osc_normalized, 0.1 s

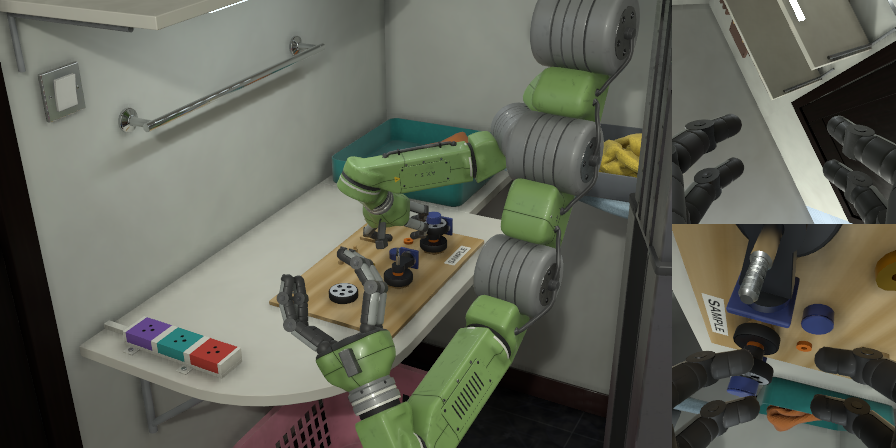R 361 -274 849, -26 -63 -73, 97 -16 -20, 38, tips 18 -27 131, 18 28 131, -18 26 131, -18 -25 131. L 408 450 1154, 43 -53 73, 89 11 -45, 61, tips 19 39 147, 18 -39 147, -18 -39 147, -18 39 147. Base. Camera 233 1407 1697, 14 -89 -44, -99 -14 -4

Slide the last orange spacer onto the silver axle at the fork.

[0.010, -0.093, -0.001, 0.153, 0.017, 0.115, 0.42, 0.000, 0.000, 0.000, 0.000, 0.000, 0.000, 0.000, 0.000, 0.000, 0.000, 0.000, 0.000, 0.000, 0.000, 0.000, 0.000, 0.000, 0.000, 0.02, 0.000, 0.000, 0.000, 0.000, 0.000, 0.000, 0.000, 0.000, 0.000, 0.000, 0.000, 0.000, 0.000, 0.000, 0.000]
